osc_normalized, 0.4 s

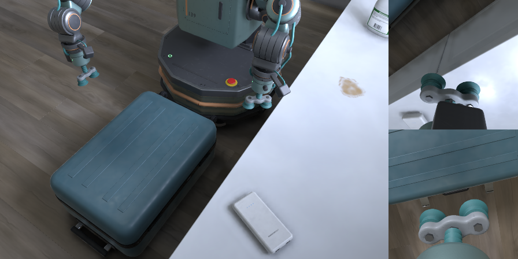R 615 -125 463, 5 18 -98, 100 3 6, 40. L 462 375 503, 5 -1 -100, -63 78 -3, 40. Camera 1070 583 1145, -53 -36 -77, -56 83 -1

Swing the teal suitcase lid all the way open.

[-0.038, -0.132, -0.447, 0.601, 0.012, 0.004, -1.00, 0.000, 0.000, 0.000, 0.000, 0.000, 0.000, -1.00]
